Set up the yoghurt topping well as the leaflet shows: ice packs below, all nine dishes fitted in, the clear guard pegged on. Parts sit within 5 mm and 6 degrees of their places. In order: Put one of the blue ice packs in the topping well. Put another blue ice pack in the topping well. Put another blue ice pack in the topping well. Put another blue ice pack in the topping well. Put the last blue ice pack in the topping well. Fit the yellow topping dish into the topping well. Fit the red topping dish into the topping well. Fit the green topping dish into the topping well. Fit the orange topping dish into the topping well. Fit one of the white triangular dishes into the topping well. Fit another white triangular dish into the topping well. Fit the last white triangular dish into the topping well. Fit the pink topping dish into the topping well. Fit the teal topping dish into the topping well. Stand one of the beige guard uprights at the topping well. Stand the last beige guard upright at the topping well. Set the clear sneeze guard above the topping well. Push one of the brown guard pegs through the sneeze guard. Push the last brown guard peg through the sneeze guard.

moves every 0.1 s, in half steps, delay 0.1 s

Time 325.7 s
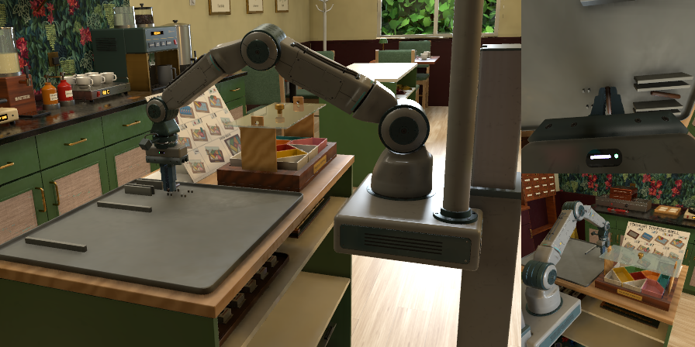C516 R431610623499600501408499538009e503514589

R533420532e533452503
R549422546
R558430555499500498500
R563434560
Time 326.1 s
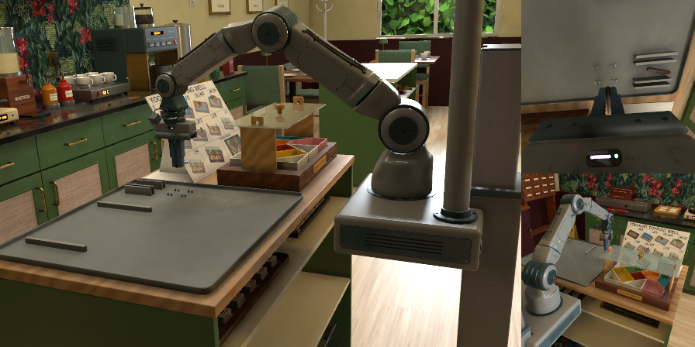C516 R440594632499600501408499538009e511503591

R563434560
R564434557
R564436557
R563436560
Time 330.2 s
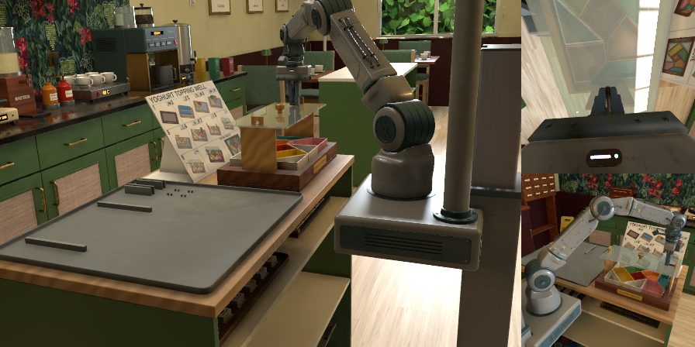C516 R527570714500600501407500538009e548498630

hold
R504500507
R508500516
R509500522
R508502520
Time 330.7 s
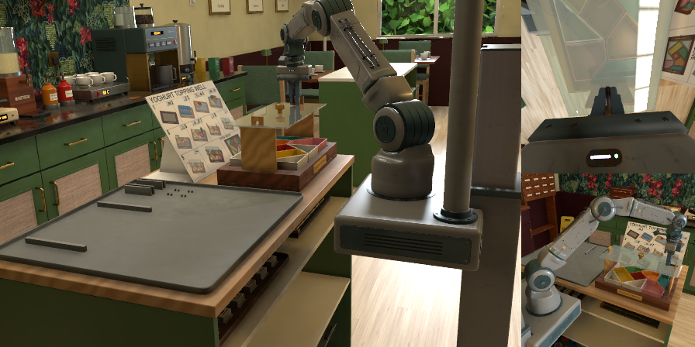C516 R528570716500600501407500538009e549500632

R508500519
R508500516
R505500509
hold
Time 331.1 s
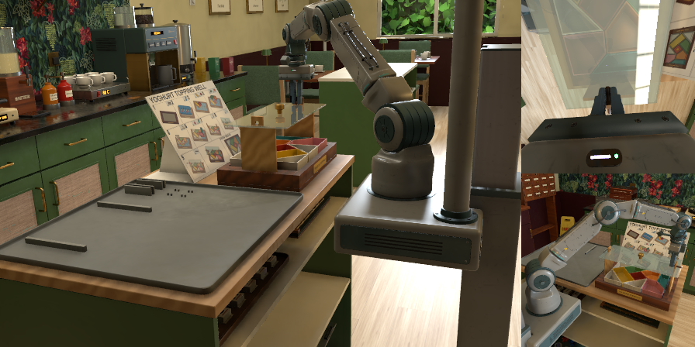C516 R530570720500600501408500538009e549503635

R500498496
R499500494
hold
R499500498
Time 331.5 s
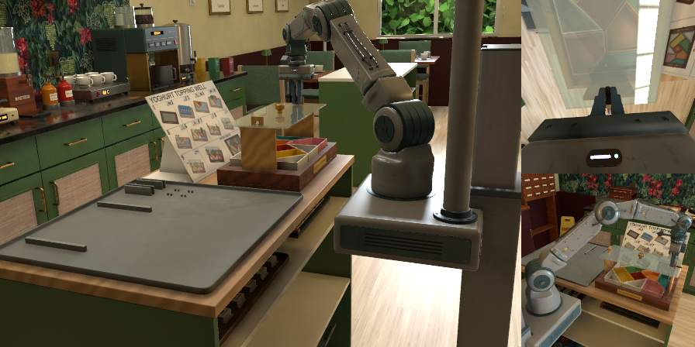C516 R529570720500600501407500538009e549502634

hold
hold
R500498500500500500515
hold
hold
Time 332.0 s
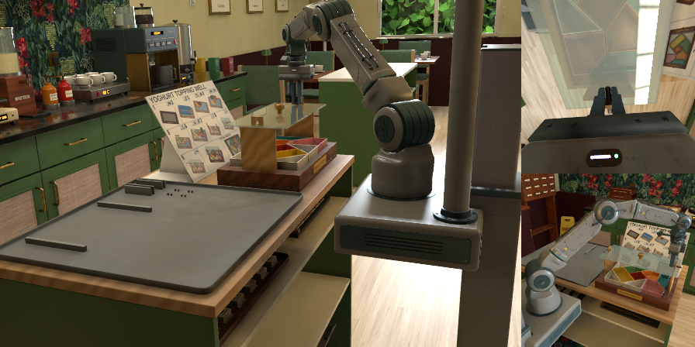C516 R529570720500600501408500538024e549502634

hold
R498490496
R496470493
R485448485500504500500
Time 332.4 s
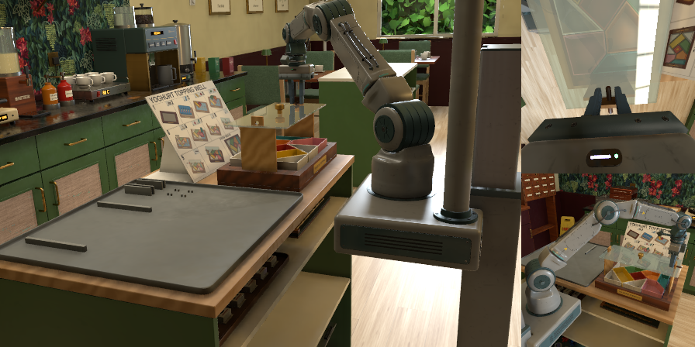C516 R529568719500600501408500538024e549501634

R468438474500510500500
R446450461498520501500
R425478447496530502500
R416502438496534502500
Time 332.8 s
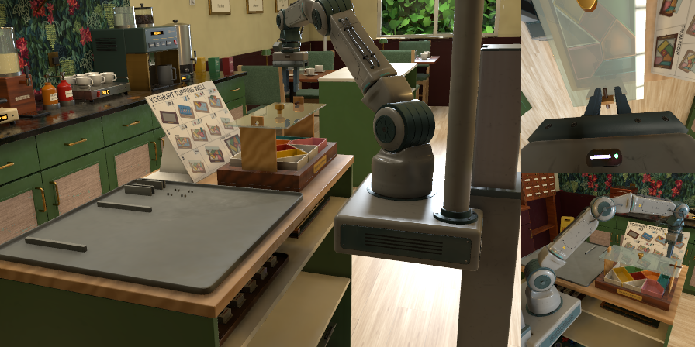C516 R521557712500600500412500548024e546497628

R414508435496534502500e458486454
R416506431496534502497
R416506431498534501500
R418506430498534501500
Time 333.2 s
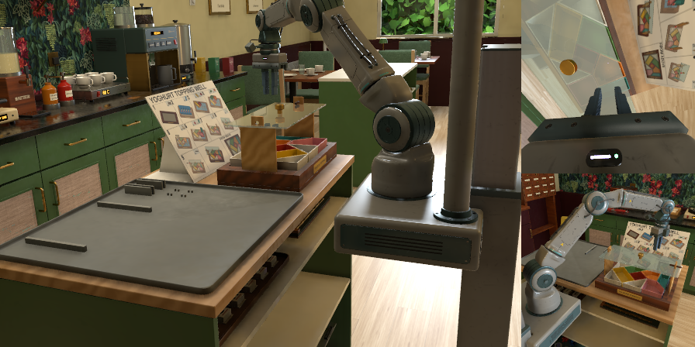C516 R502559698498600498428500569021e537494618

R418504430497532504500
R418504430497532504500
R420506429499534503500
R417506428499534503500
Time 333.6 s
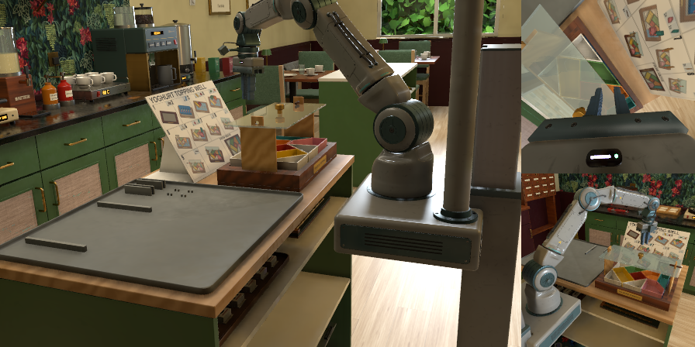C516 R484560683495600497447500585021e532493609

R417506428497532504500
R417506433497532504497
R416506434499534503500
R414506435499534503500e460516462
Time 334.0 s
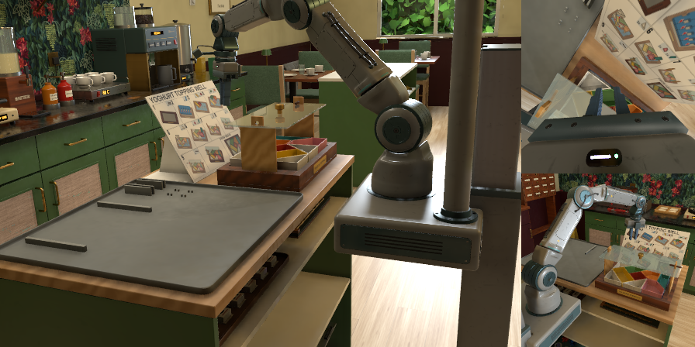C516 R466561668493600498470500595018e525494601

R414506435499534503500
R412506440500532504500
R411506443500532504500
R408508444500534504500
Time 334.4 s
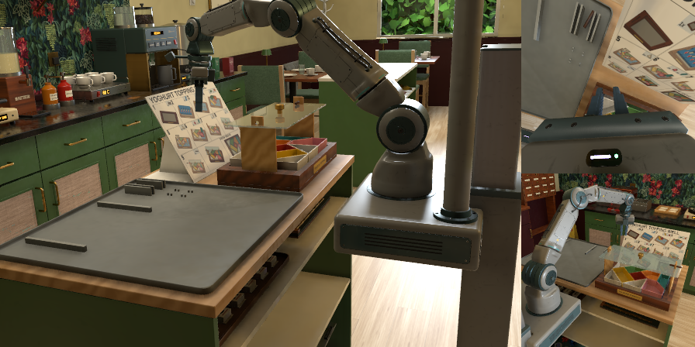C516 R447563654490599500495500600018e516499595

R405508448500534504500
R403510454500532504497
R402512459500532504497
R402520463501532506500
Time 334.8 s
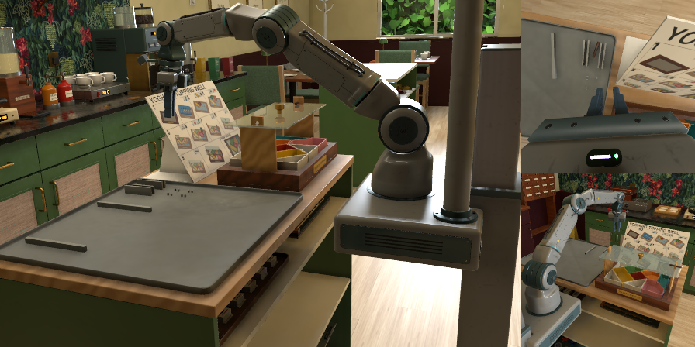C516 R426564643488599503520500598015e505512593

R409530469503528510500
R433546479502520508500
R468564490498510501500
R492576497498504496500
